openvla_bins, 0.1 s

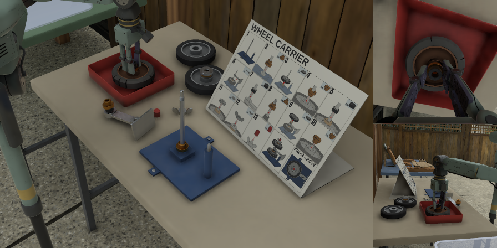R -173 -195 1521, 0 75 66, -59 53 -61, 32. Base. Camera 915, 0 -75 -66

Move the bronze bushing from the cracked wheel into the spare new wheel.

128 124 125 128 128 128 0 128 128 128
